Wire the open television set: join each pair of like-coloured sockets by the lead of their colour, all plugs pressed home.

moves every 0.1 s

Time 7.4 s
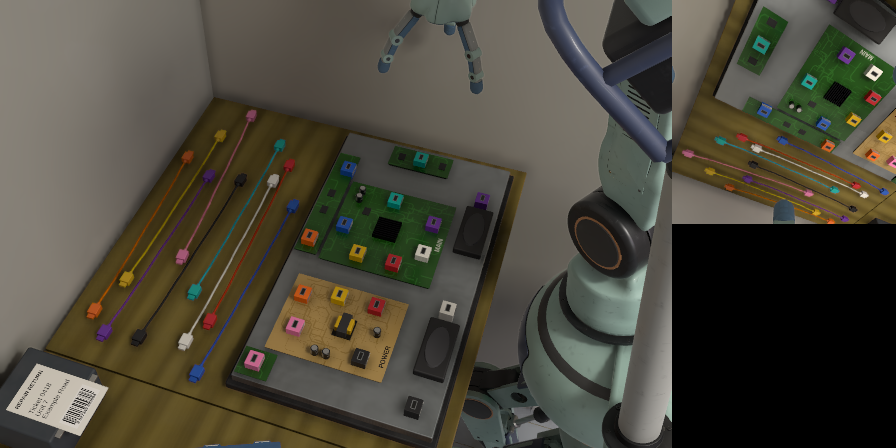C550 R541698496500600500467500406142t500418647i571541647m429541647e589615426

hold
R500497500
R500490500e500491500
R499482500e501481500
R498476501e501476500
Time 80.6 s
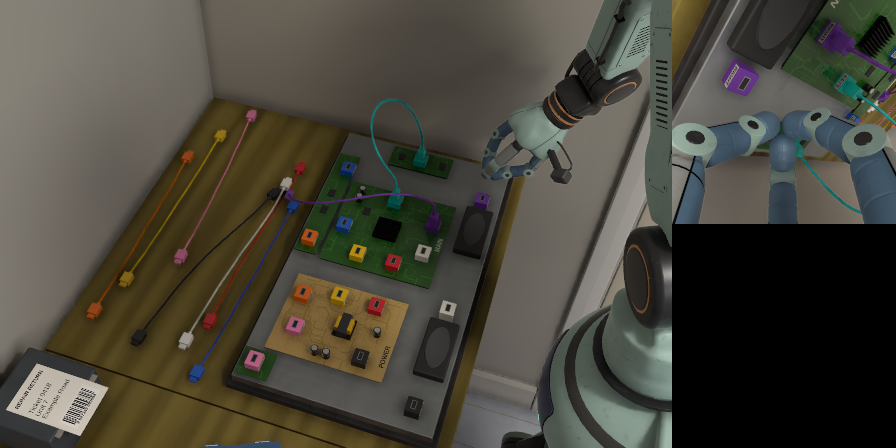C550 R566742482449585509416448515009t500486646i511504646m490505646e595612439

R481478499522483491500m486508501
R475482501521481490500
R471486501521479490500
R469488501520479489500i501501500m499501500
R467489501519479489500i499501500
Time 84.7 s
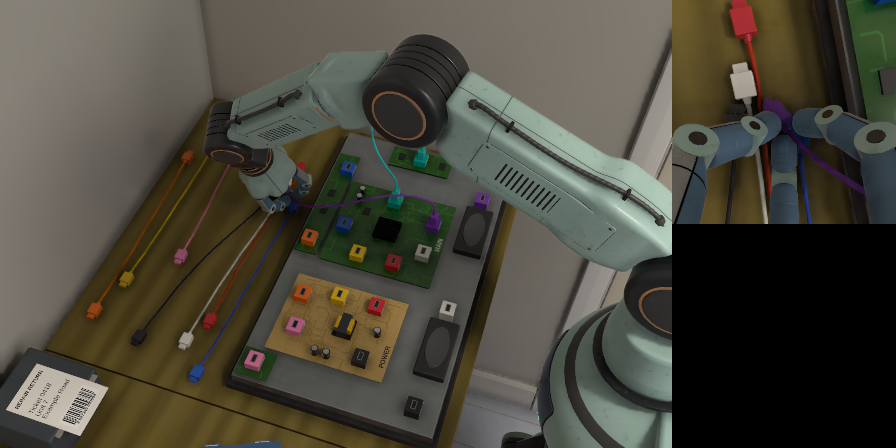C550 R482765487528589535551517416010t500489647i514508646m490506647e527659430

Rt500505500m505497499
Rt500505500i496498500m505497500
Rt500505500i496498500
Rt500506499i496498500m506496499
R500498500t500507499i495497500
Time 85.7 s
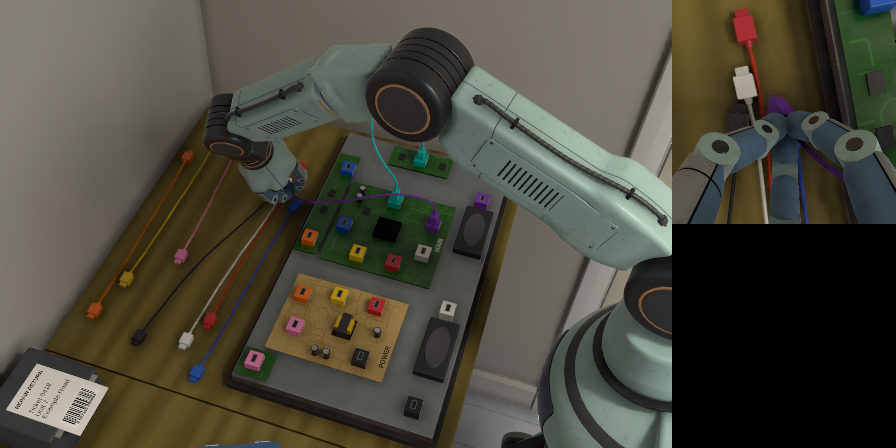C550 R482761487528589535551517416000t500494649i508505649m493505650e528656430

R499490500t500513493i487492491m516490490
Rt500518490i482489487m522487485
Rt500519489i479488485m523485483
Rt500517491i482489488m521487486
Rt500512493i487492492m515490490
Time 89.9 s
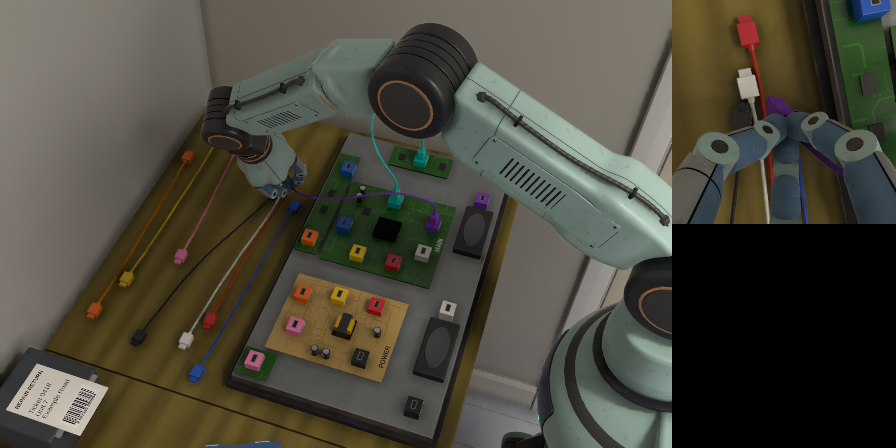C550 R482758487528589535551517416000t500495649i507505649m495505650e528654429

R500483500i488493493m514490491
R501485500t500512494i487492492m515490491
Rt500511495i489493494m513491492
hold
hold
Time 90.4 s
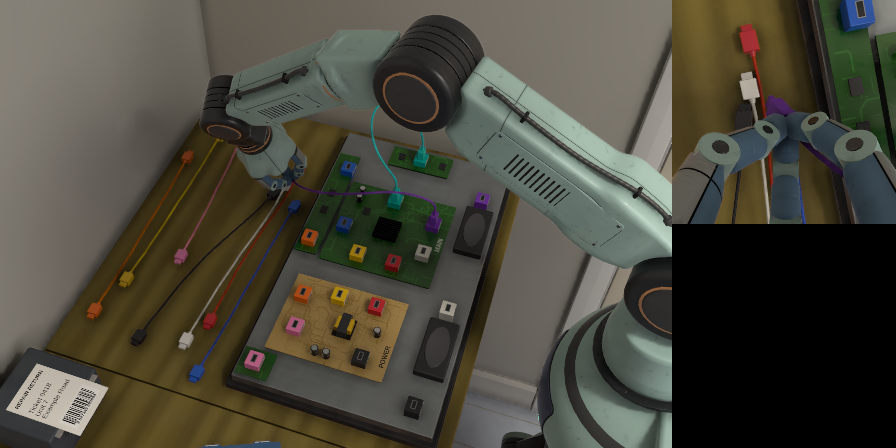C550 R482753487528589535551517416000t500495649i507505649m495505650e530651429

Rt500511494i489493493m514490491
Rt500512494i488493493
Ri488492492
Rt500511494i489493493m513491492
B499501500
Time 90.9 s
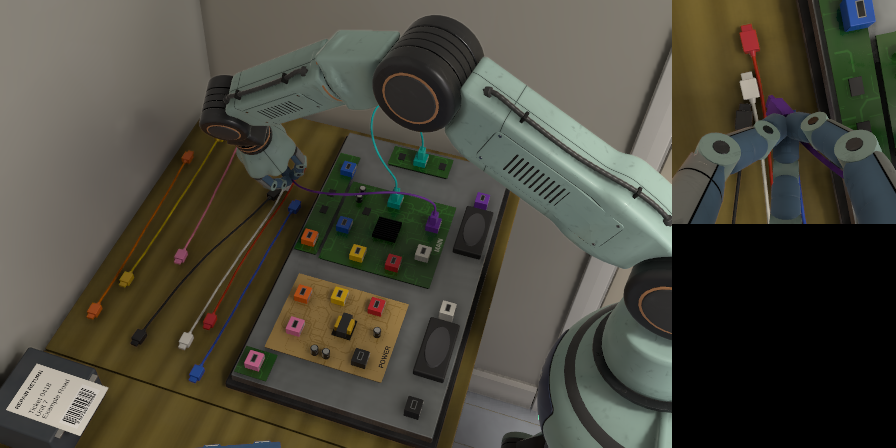C550 R482753487528589535551517416000t500495649i507504649m495505650e530651429

B497507500
Rm514490491 B493515500
Rt500512493i487492492m515489490 B489523500
Rt500511495i489493494m513491492 B487528500
R500499499 B487529500
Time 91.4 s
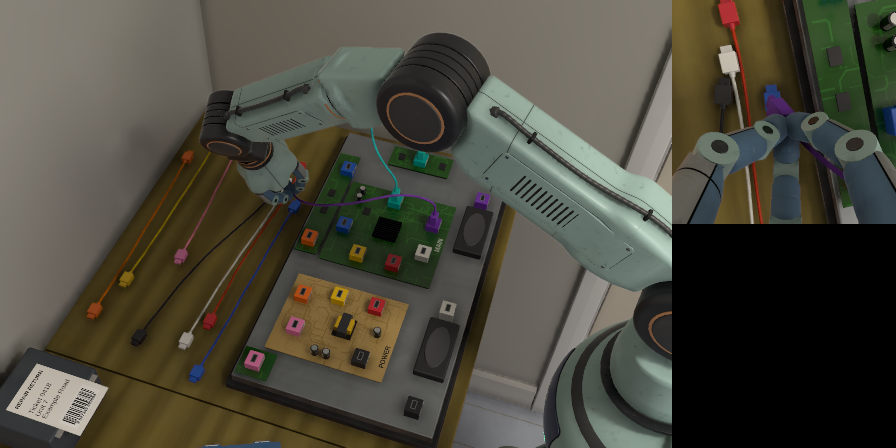C550 R483753477528589535551517416000t500495649i507505648m495505650e531651419

B488528500
Rt500511494i488493493m514490491 B490523500
Rt500512493i487492492m515489490 B492517500
Rt500513493i486491491m516489490 B496508500
Rt500514492i485491490m517488488
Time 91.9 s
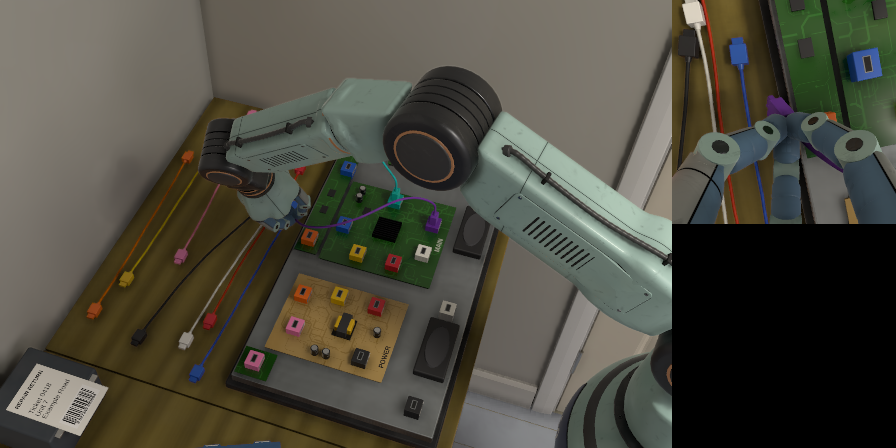C550 R484753465528589535551517416000t500495649i507505649m495505650e532651407

Rt500510495i489493494m513490492
hold
hold
Rt500511494i489493493
Rt500512493i488492492m515489490
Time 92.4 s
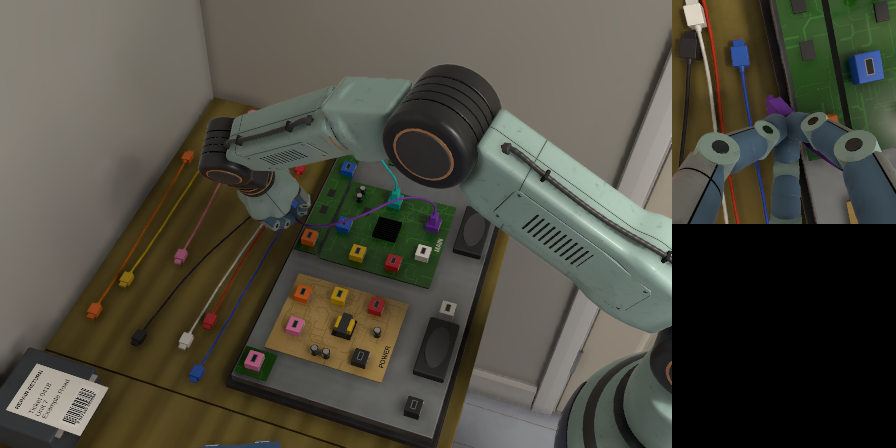C550 R484753466528589535551517416000t500495649i507505649m495505650e532651407

Rt500513493i487492491m516489489
Rt500511495i490493494m513490492
hold
hold
R502491501497505504500t500511494i489493493m513490491
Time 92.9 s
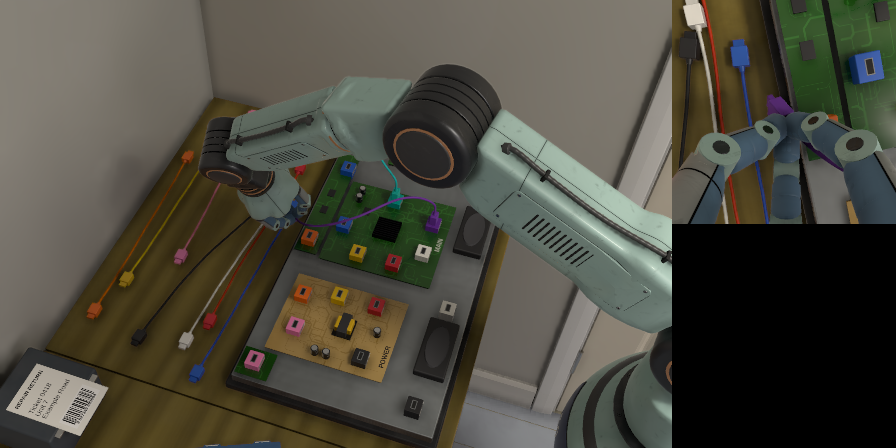C550 R484753466528589535551517416000t500495649i507504648m495505650e532651407

R506480502493511510500
R514474503490516514500
R524475505488520515500m513490492
R530479506487522514500
R533485507487523513500
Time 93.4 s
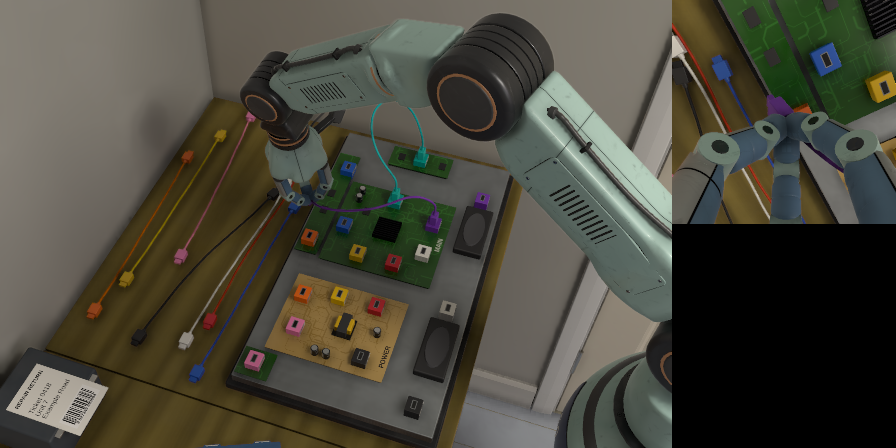C550 R493742467513599511520509402000t500495649i507504648m495505650e545637413

R535489507488524513500
R536491507488525513500t500512493i487492492m515489490
R535493506489525512500t500513493m516489489
R535494506490526511500t500514493i485491491m517488489
R535494506490526511500t500514492i485491490m517488488
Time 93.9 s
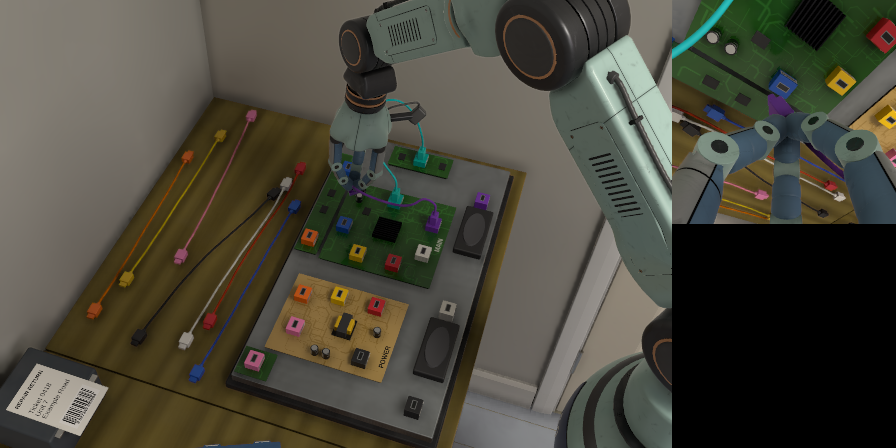C550 R509737470491599491478489403000t500495648i507504648m495505650e562626418

R534495506491526511500t500514493i486491491m516488489
R534495505492526511500t500510495i490493494m512490492
R534496505492526510500
R534496505493527510500t500511495i489493494m513490492
R533496505494527509500t500512494i488493493m514490491
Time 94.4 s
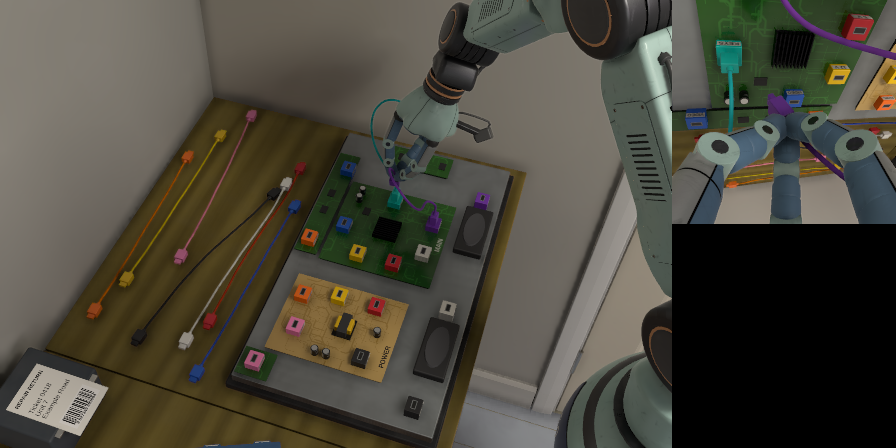C550 R529734474462592488436464432000t500495649i507504648m495505650e577619420

R534497504494528509500t500513493i487492492m515489490
R533497504494528508500t500514493i486491491m517488489
R533498504494528508500t500515492i484491490m518487488
R533498504495528507500t500515491i483490489m519487487
R534499503496528507500i484490489m518487487
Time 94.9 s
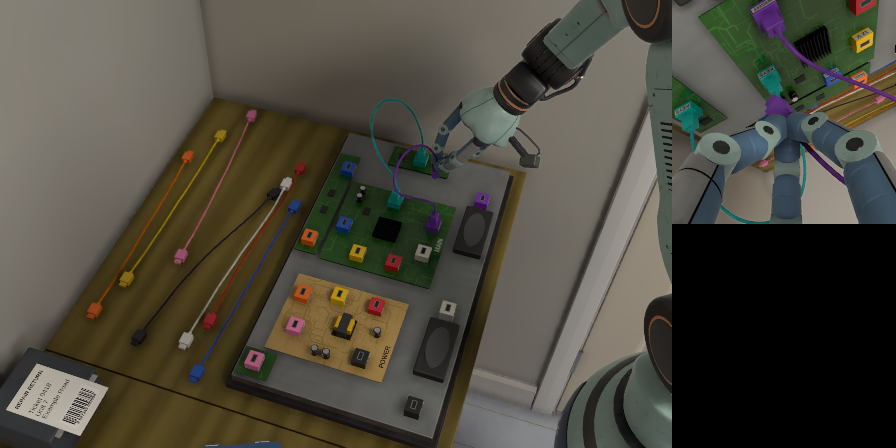C550 R547732477445583503418447476000t500496649i507505648m495505650e589614418

R534499503496529506500t500510495i489493494m512490492
R534501504496529506500t500510495i490493494
R534504504496529505500
R528514503494528504500t500512494i488493493m513490491
R521526502492527504500i487492492m514489490
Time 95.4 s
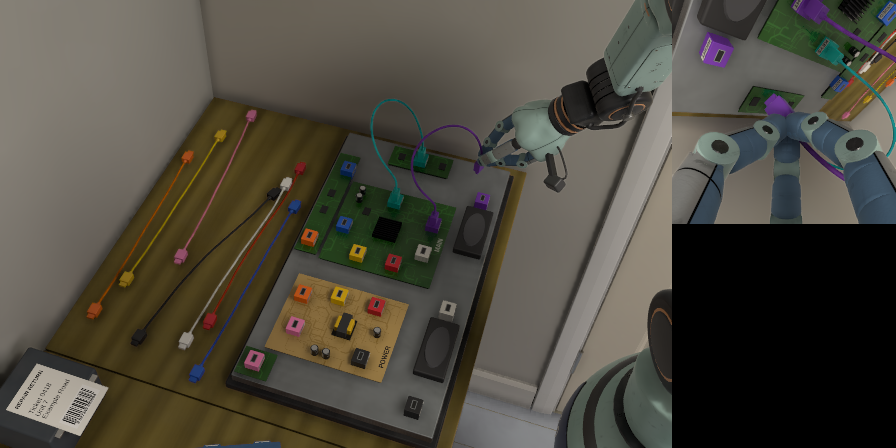C550 R565735480444578527426438526000t500495649i507504648m495505650e597611417

R512532502492521503500t500513493i486492491m516488489
R505532501493515501500t500514492i485491490m517488488
R501522499495508500500t500515492i484490490m518487488
R500509499498503500500t500514492i485491490m517488488
Rt500510495i490494494m512490492
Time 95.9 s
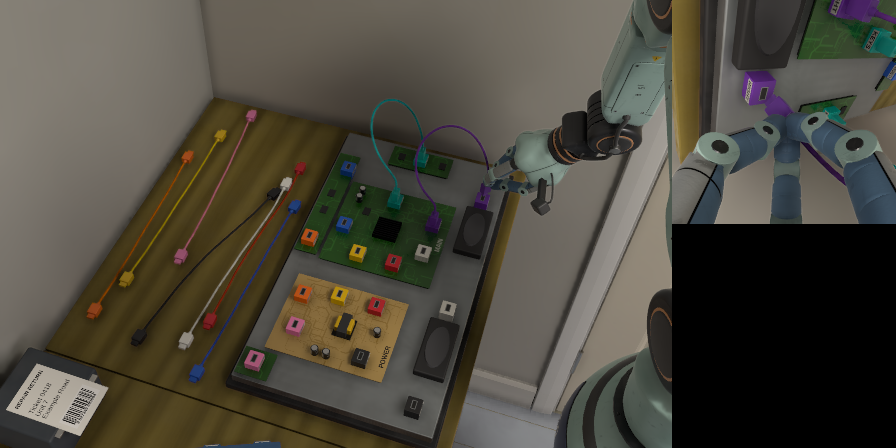C550 R568747481449580532437440549000t500496649i507504648m495505650e596618425

hold
hold
Rt500511494i489493493m513490491
hold
R494503505503500500500
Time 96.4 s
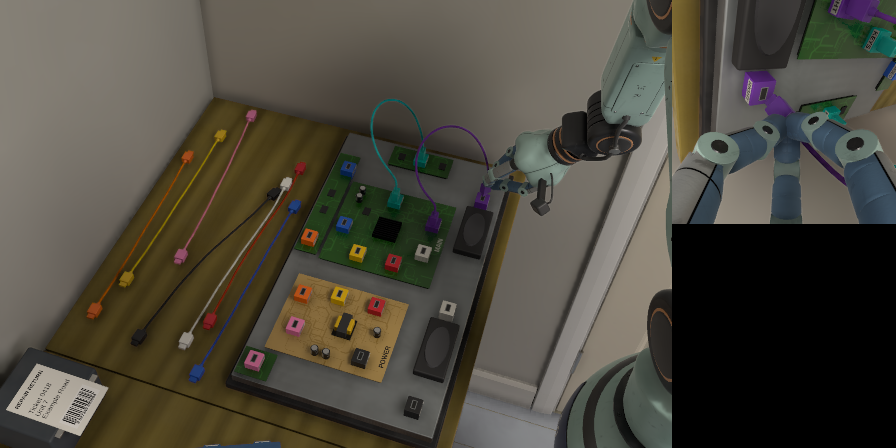C550 R568747481449580532437440549000t500495649i507504648m495505650e596618425

R487507513506500499500
R488510512
R495511506502500500500
R501508500
R504503498
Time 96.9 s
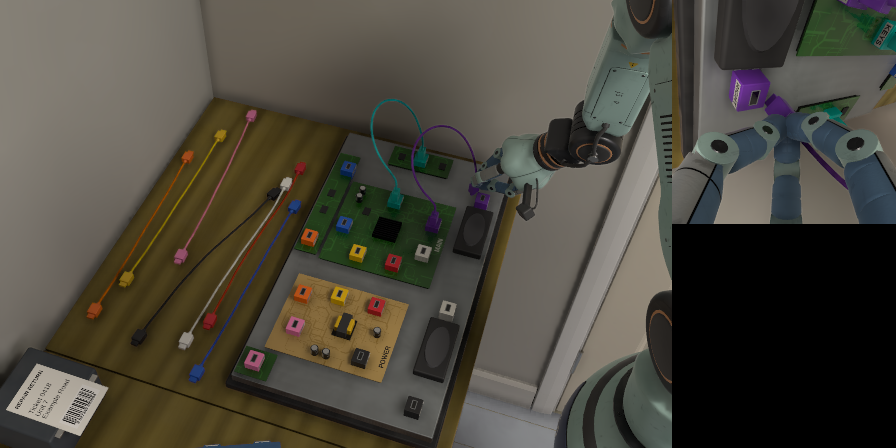C550 R565752485450578537436438545000t500495648i507504648m495505650e593622429

R503500496
R500500496
R499500496t500513493i487492492m515489490
R500500495t500514493i485491491m517488489
R500500495t500515492i483490489m518487487
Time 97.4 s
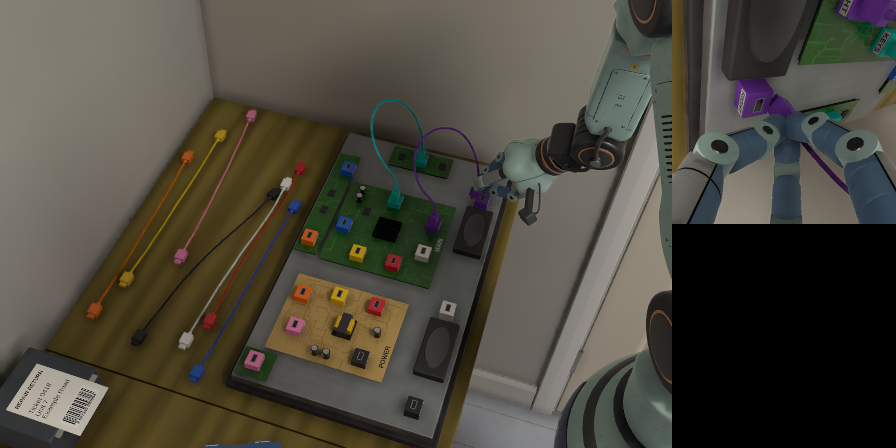C550 R565752483450578537436438545000t500495648i507504648m495505649e593621429

R500500495t500517491i482489488m520486486
R500500495t500518490i480488487m522485484
R499499496i480488487
R498499498
R497500500i480488486
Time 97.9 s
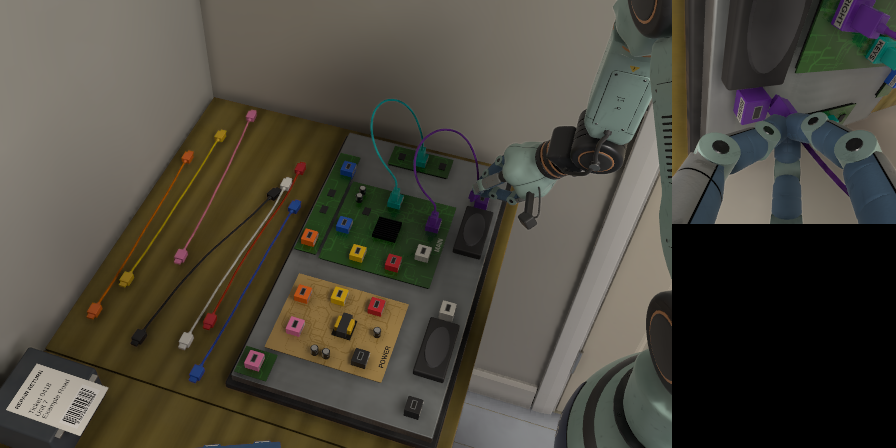C550 R564752480450578537436438545000t500496648i506505648m496506650e593621428

R497497502
R499492503
R506490502
R514491501
R512494501
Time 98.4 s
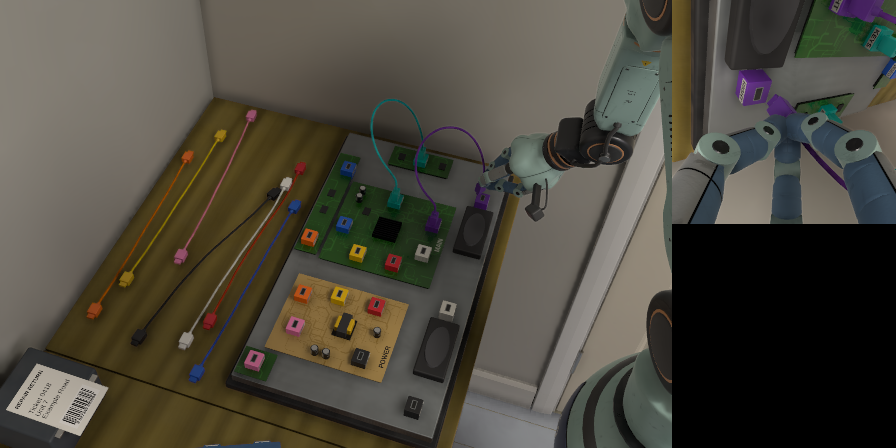C550 R568748481450578537436438545000t500496648i506504648m496506649e595618426

R505498500
hold
hold
R500500500
hold
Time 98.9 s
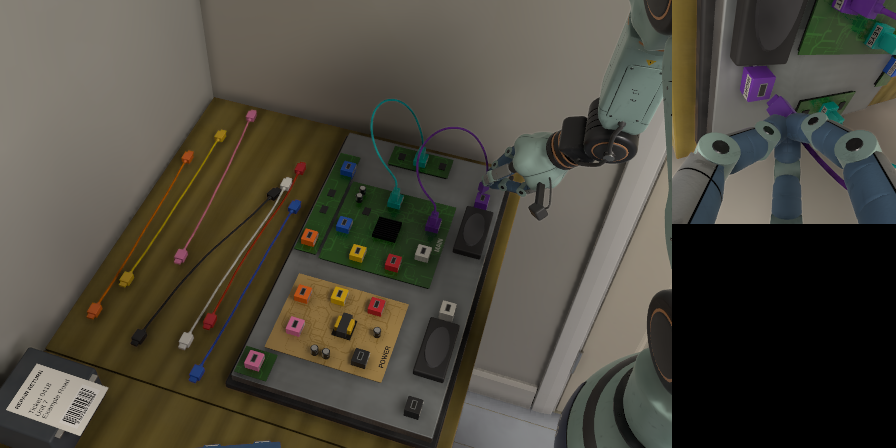C550 R568748481450578537436438545000t500496648i506504648m496506649e596618425

hold
hold
hold
hold
hold
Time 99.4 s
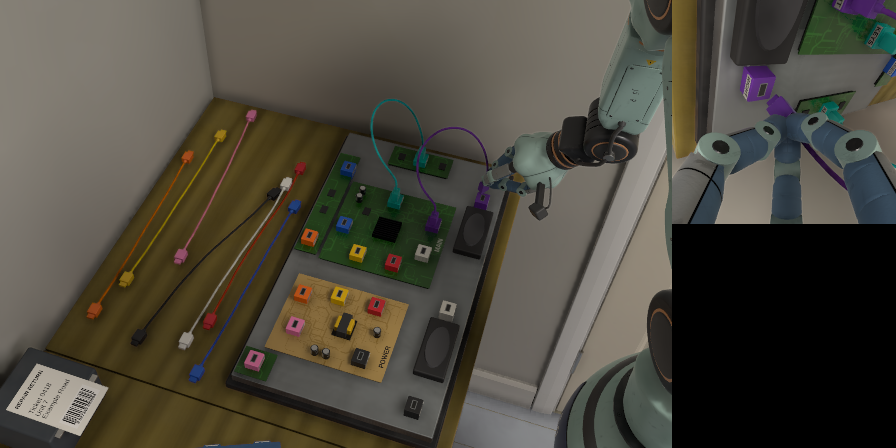C550 R568748481450578537436438545000t500496648i506504648m496506649e596618425

hold
hold
hold
hold
hold
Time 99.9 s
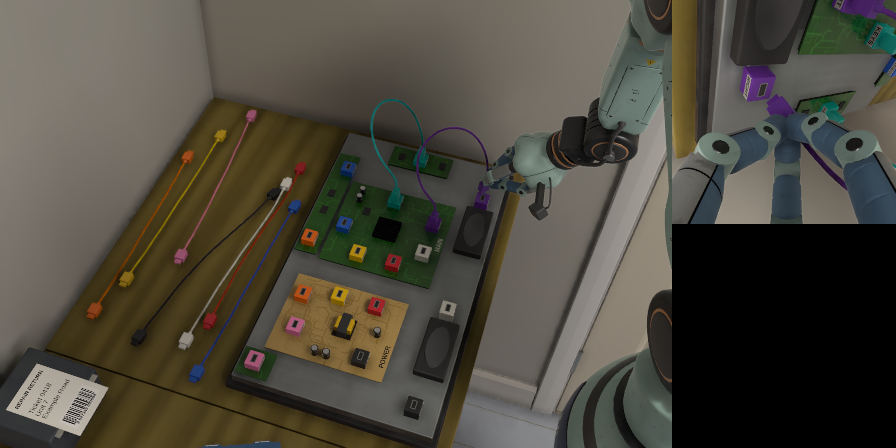C550 R568748481450578537436438545000t500496648i506504648m496506649e596618425

hold
hold
hold
hold
hold
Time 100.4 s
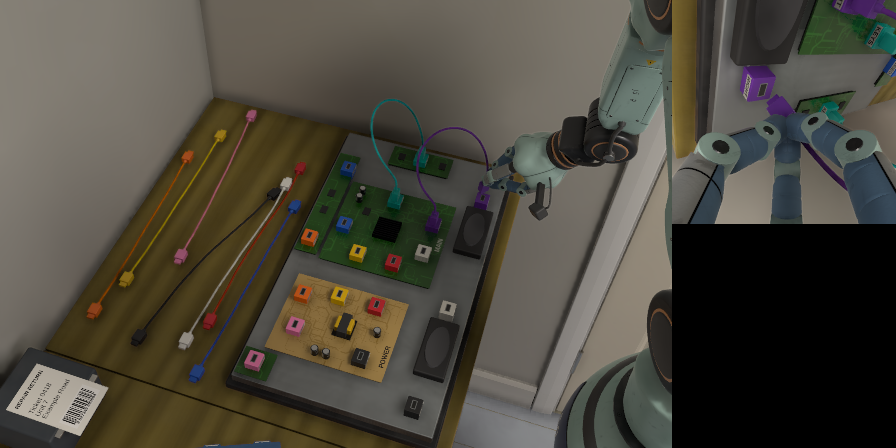C550 R568748481450578537436438545000t500496648i506504648m496506649e596618425

hold
hold
hold
hold
hold
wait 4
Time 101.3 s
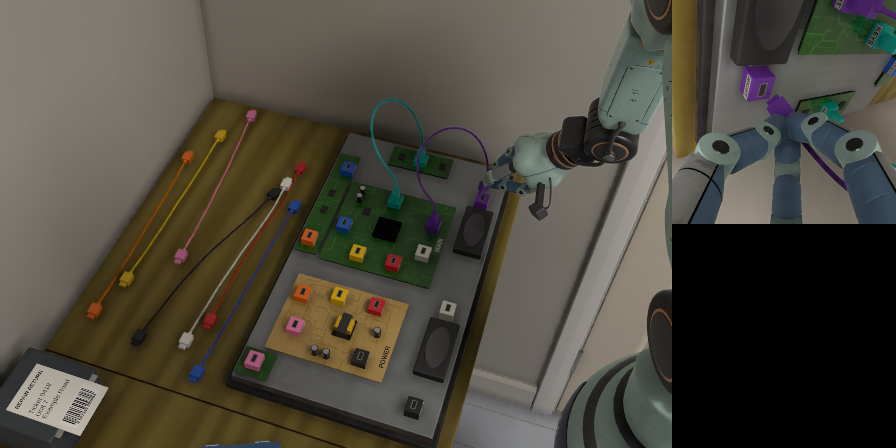C550 R568748481450578537436438545000t500496648i506504648m496506649e596618425

hold
hold
hold
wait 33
R493502507499500498500
R487506513498500496500
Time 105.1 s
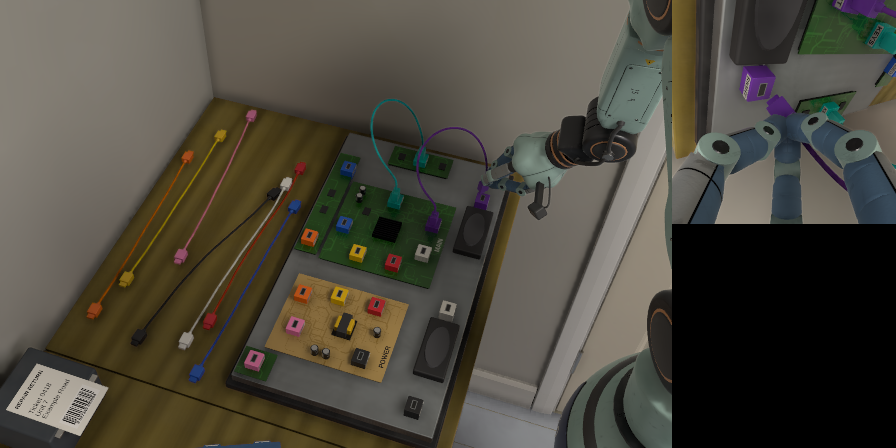C550 R567748482450579536436439546000t500496648i506504648m496506649e595618426

R489509510498500496500
R497510503
R502506498
R503502497
R502500497
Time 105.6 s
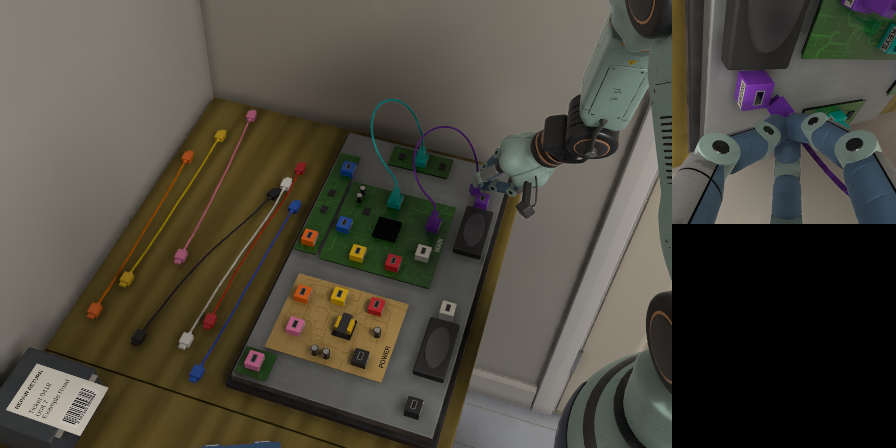C550 R565752484453581535433442547000t500496648i506505648m496506649e592621428

R500500496
R500500495
R500500495
R500500495
R500500495
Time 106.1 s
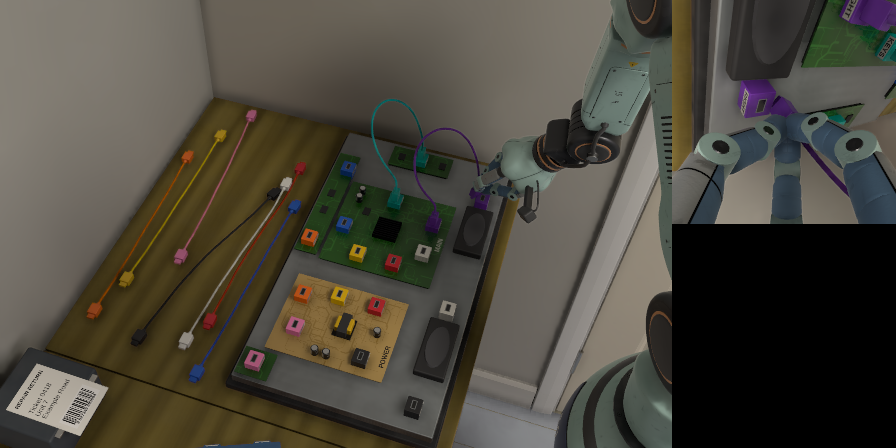C550 R565752482453581535433442547000t500496648i506505648m496506649e592620427

R500500495
R499500496t500517490i481488487m521485485
R497500499t500512494i487492492m515488490
R497499501t500510495i490493494m512490492
R498495502i489493493m513490491
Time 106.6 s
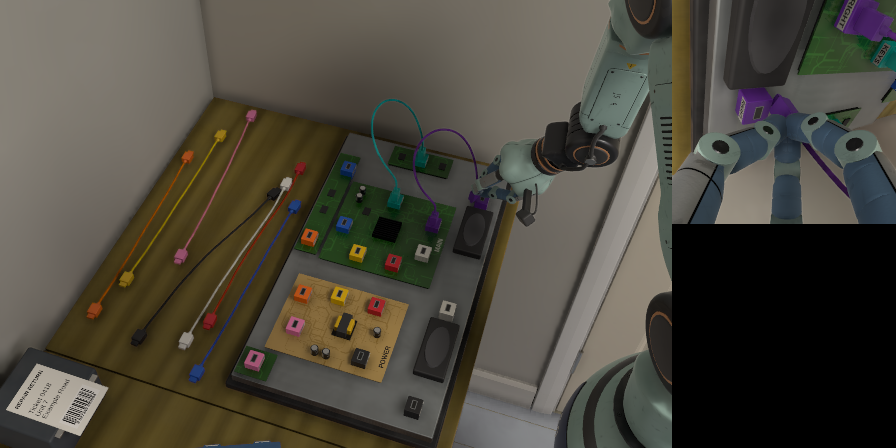C550 R564752480453581535433442547000t500496649i506504648m495506650e592620426

R501490502t500512494i488492493m514489491
R508490502t500513493i487492492m515488490
R514492501t500514493i486491491m516488489
R510495500t500515492i484490490m517487488
R504498500t500515491i483490489m518486487
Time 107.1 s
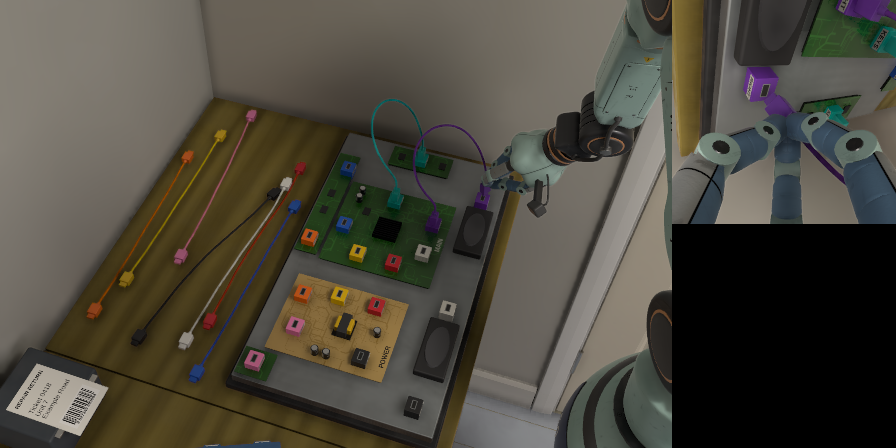C550 R568747481453581535433442547000t500496649i507505648m496506650e594617424

Rt500516491i482489488m519486486
Rt500517490i481488487m521485485
Rt500518490i480488486m522485484
hold
R499501501500500501500
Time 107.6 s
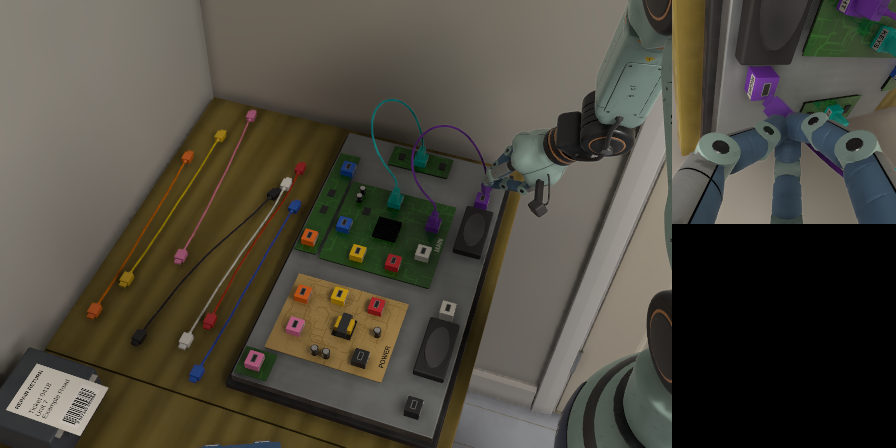C550 R568747481453581535433442547000t500496648i506505648m496506650e595617424

R496503503502500505500
R494505506504500508500
R493507507505501510500
R493507507505501509500
R496508504503500506500
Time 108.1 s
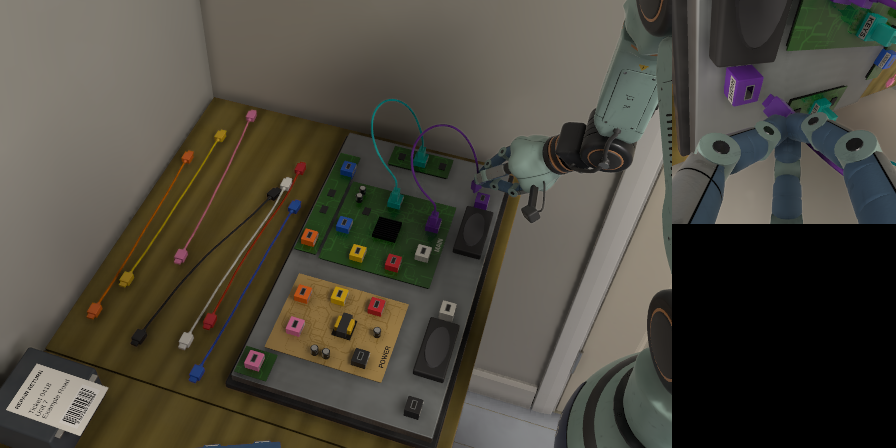C550 R565750484444573539441432544000t500496648i506505648m496506650e596622430

R499510501
R502507499
R503502498
R502500496
R500500495
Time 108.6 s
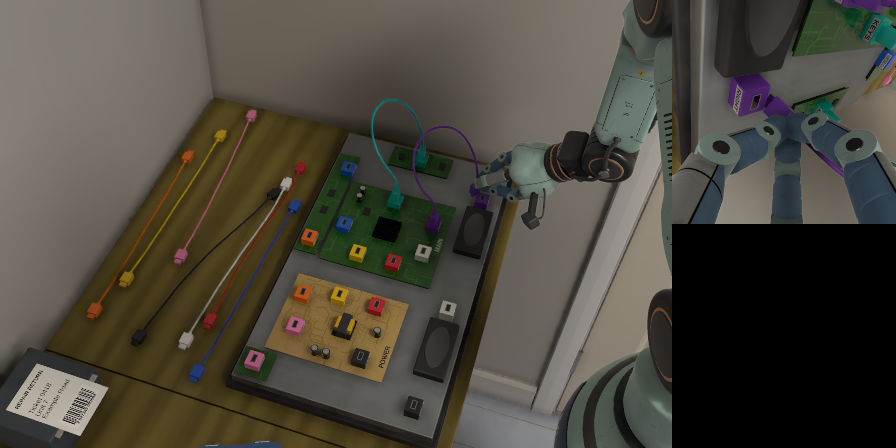C550 R565753484442570541444429542000t500496648i506505648m496506650e597625433

R500500495
R500500495
R500500495
R500500495
R499500496
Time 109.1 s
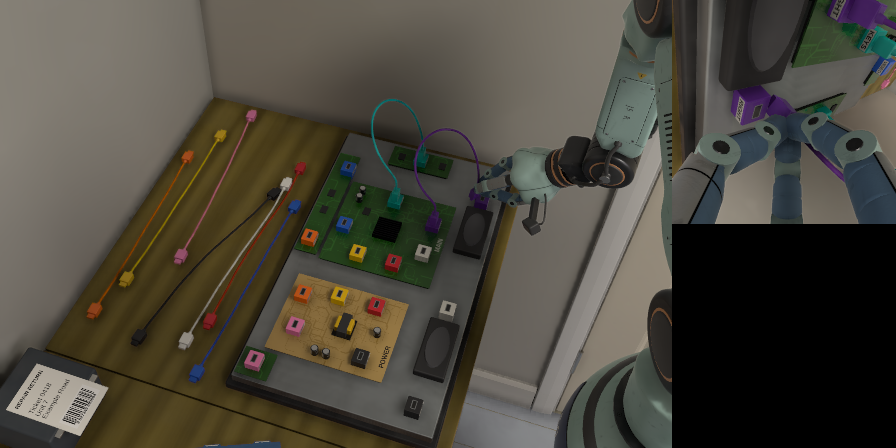C550 R565753481442570541444429542000t500496648i506505648m496506650e596624433

R499500497
R497499499
R496498501
R498495502
R502492502
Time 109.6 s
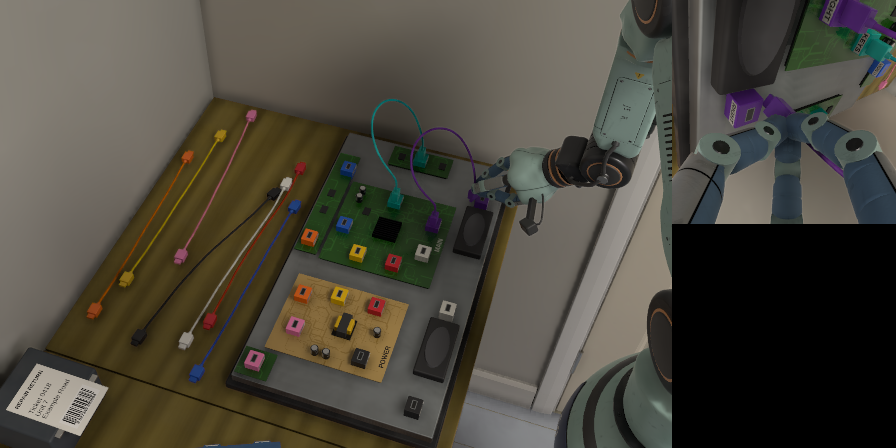C550 R564751481442570541444429542000t500496648i506505648m496506650e596623432

R509491501
R513492501
R510495501
hold
hold
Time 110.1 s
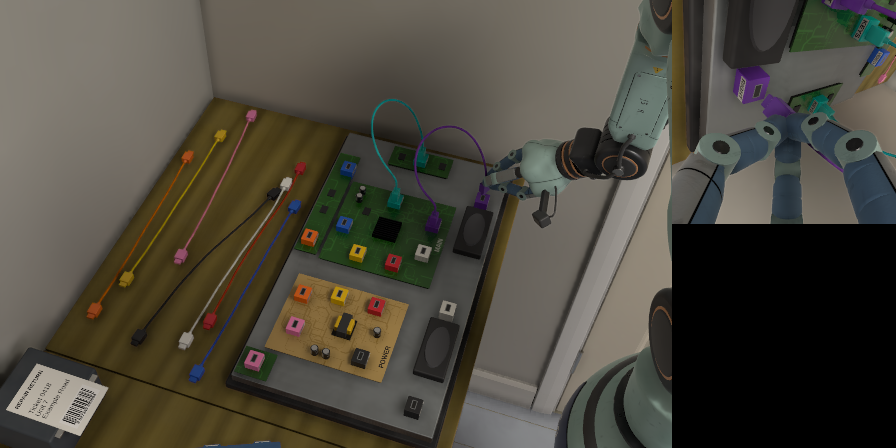C550 R568748481442570541444429542000t500496648i506505648m496506650e599621429

R500500500
hold
hold
R501500502501493501500
R501500504501486502500
R502500504501484502500
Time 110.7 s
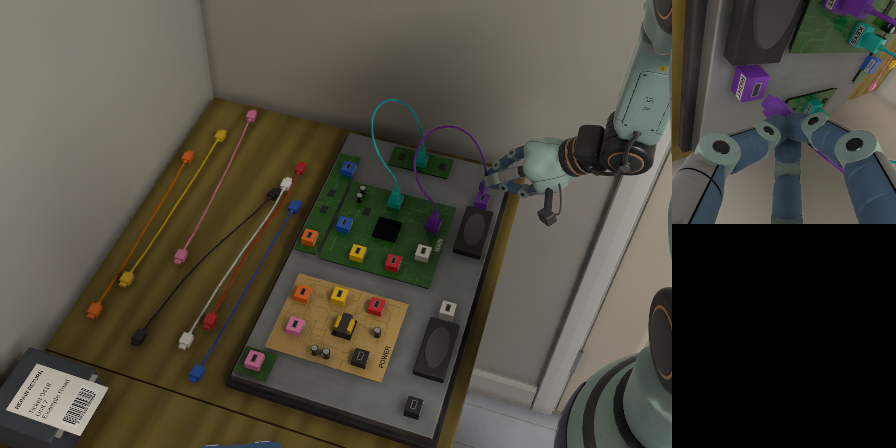C550 R569748482438569537441428537000t500496648i506505648m496506650e601623431

R502500504501483502500
R501500504500483502500
R502500504500483502500
R502500504501483502500
R502500504501485502500
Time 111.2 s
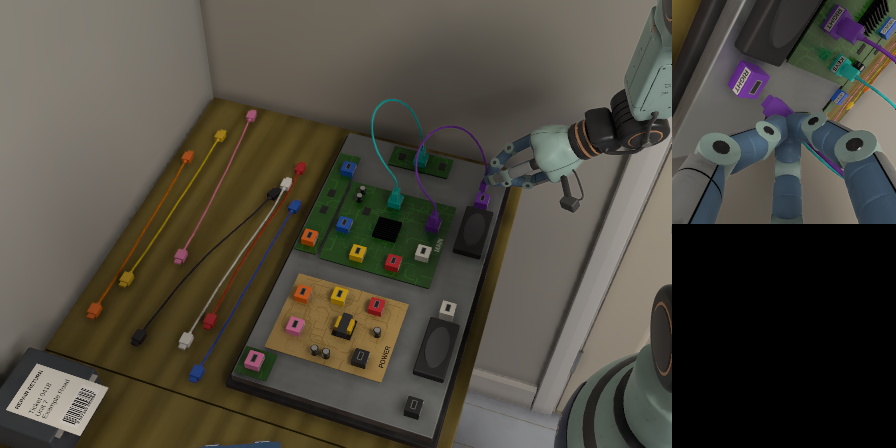C550 R569748483427567514435425514000t500496648i506505648m496506650e606628437

R501500502500491501500
R500500501500497500500
hold
hold
R500503500499496499500
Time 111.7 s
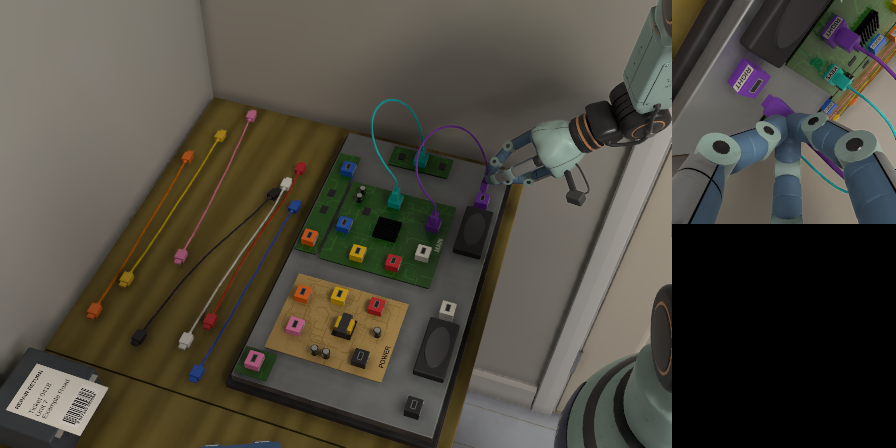C550 R570748483425566508434425509000t500496648i506505648m496506650e607630438

R499506500498492498500
R499507500
R500506500
hold
hold
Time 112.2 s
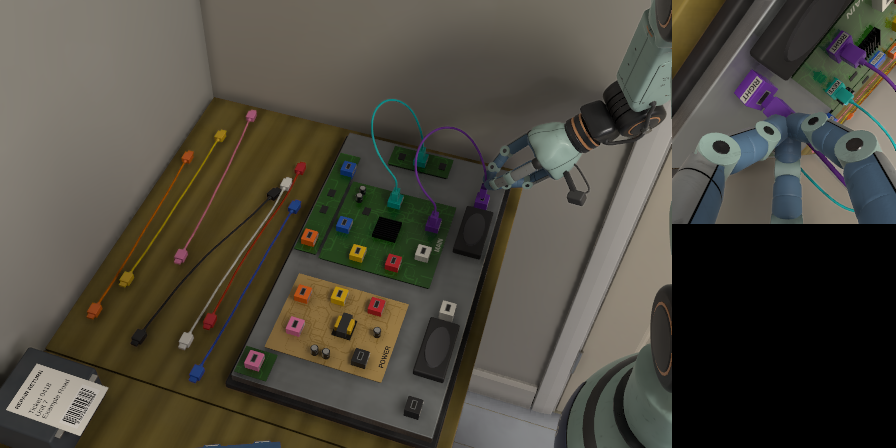C550 R569751483426568501433426505000t500496648i506505648m496506650e606632440

R500500500
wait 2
R500501500
R500503500500499499500
R500504500
R501504500
R501506500t500513492i485490490m517487488
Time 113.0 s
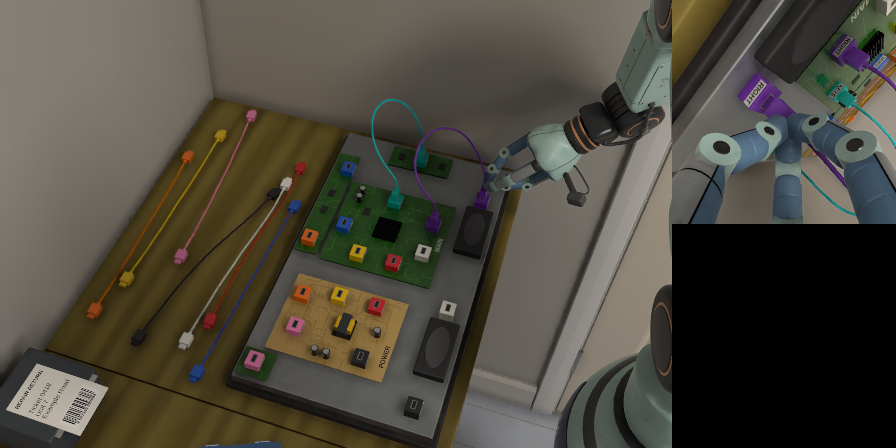C550 R570752483427568501432427505000t500496648i506505648m496506650e606633441

R502507500t500509495i490493494m512489492
R502509500
R501510499
R501510498
R500511498
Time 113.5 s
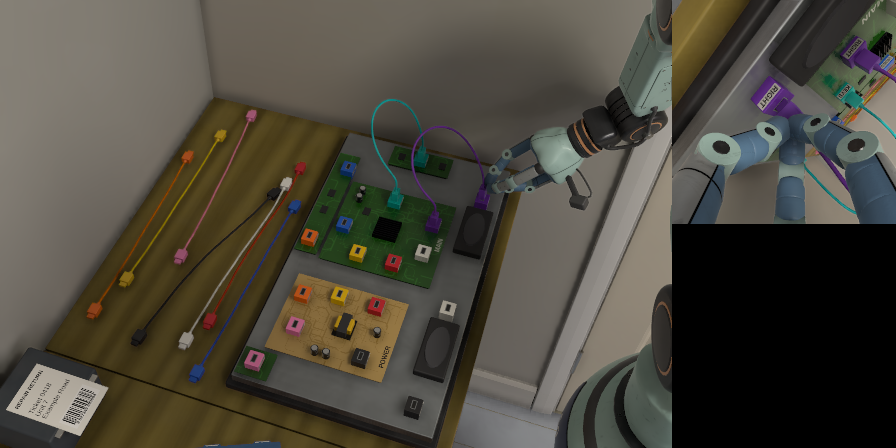C550 R571754484426568502433426505000t500497648i507506648m495511650e608635442

hold
R497508496
Rt500506497i493493496m511486493
Ri493494496
Rt500505497
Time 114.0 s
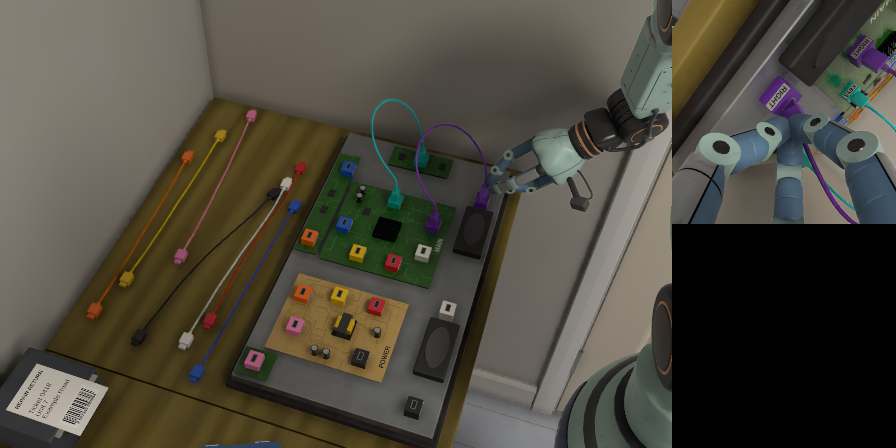C550 R572755484426568502433426505000t500497648i506506649m492509651e608636443

hold
Ri494495496
Rm513488492
R495503495t500505497
R494500495
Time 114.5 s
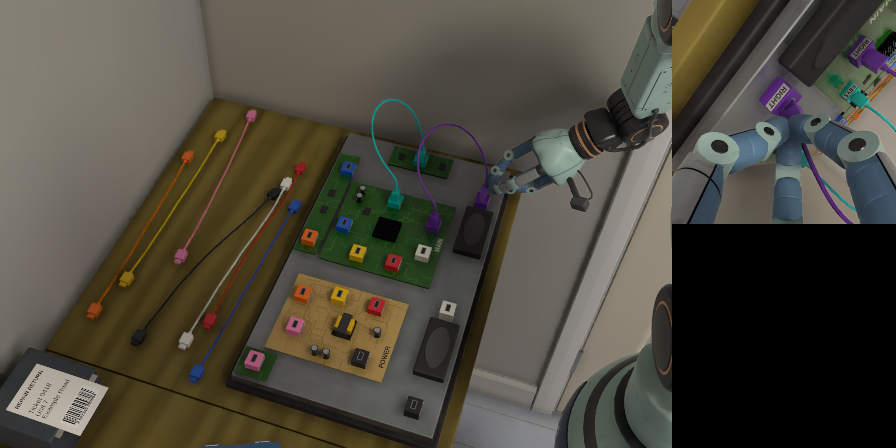C550 R572755484426568502432426505000t500497648i506506648m491508651e608636443

R493498496t500504497
R494497496i495496497
R496497497
R497498498i495497496
Rt500505497
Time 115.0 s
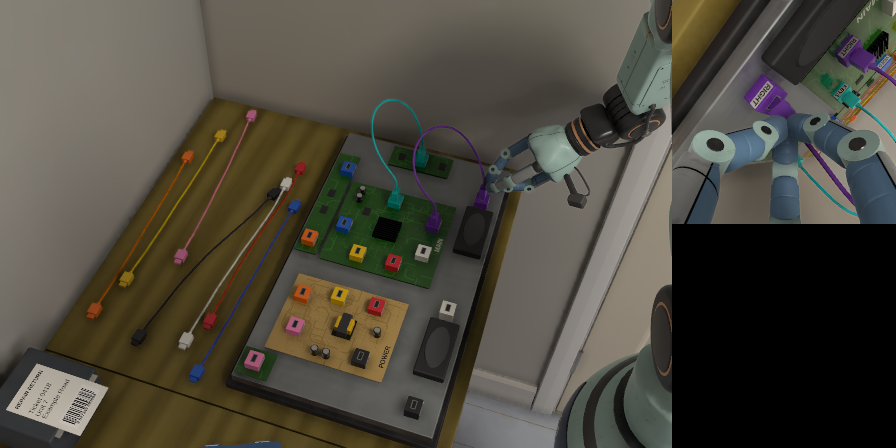C550 R570753483427568501432427505000t500495647i507506648m493505650e606634441

Ri495497497
Rt500504497i495497497
Rm510493494
hold
hold
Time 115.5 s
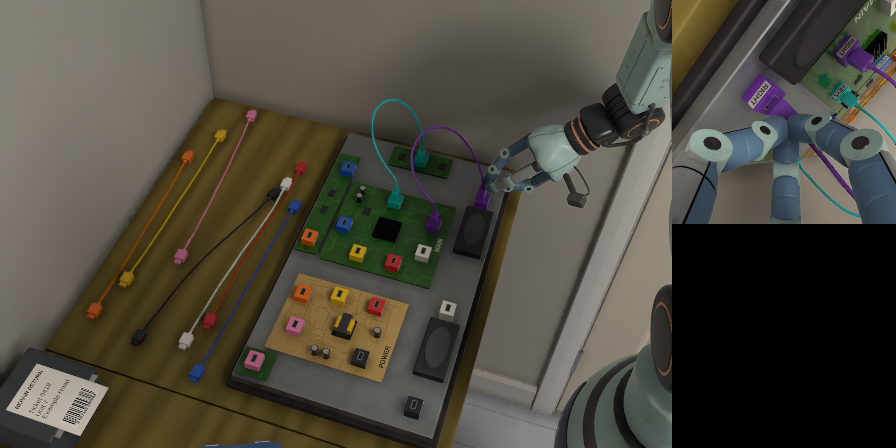C550 R570753483427568501432427505000t500495646i507506647m494505650e606634441

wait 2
Ri495498497
Rt500504497
Rm509494494
Rt500503498i495498498
R499498499
R499493499m509494495
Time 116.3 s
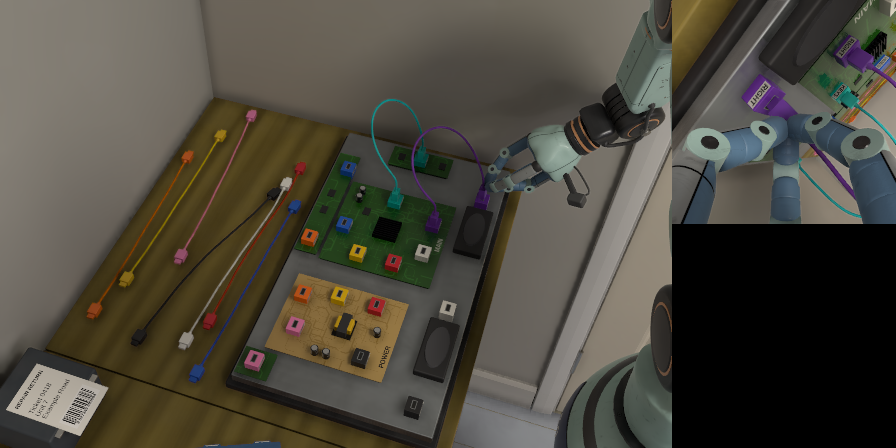C550 R570752483427568501432427505000t500495646i507506647m494505649e606633441

R499490500t500499498m506497495
R500489500
R500491500
hold
Rm506498497
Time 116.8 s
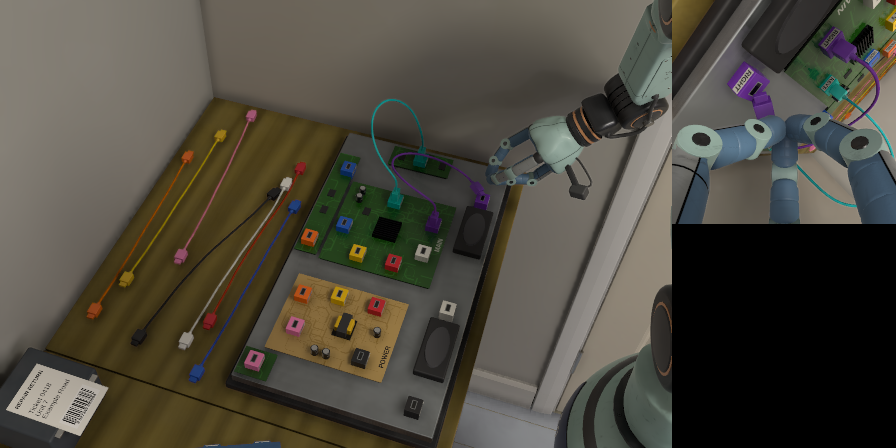C550 R569748483427568501432427505000t500493645i506505647m494504648e606630438

hold
hold
hold
hold
hold
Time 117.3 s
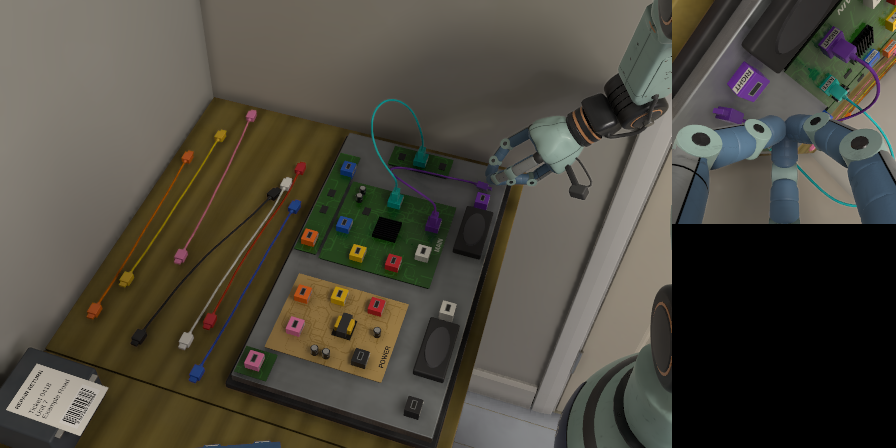C550 R569748483427568501432427505000t500493645i506505647m494504648e606630439

Rt500502500
hold
hold
Rt500502499
hold
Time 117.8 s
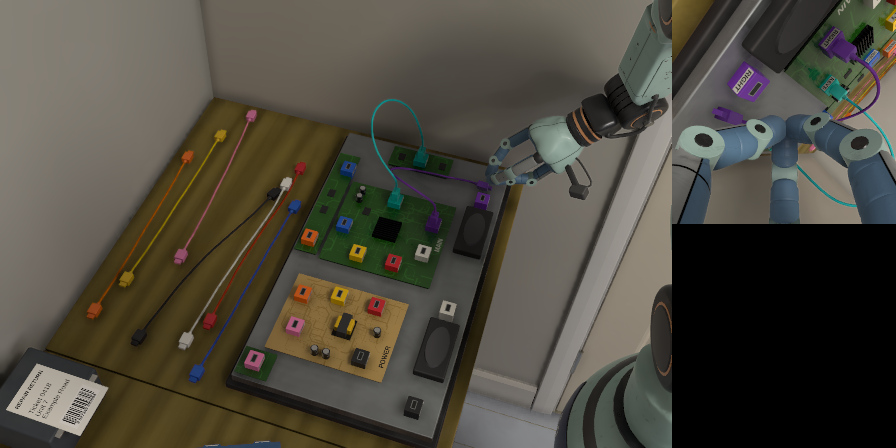C550 R569748483427568501432427505000t500493645i506505647m493504648e606630439

hold
hold
hold
hold
hold
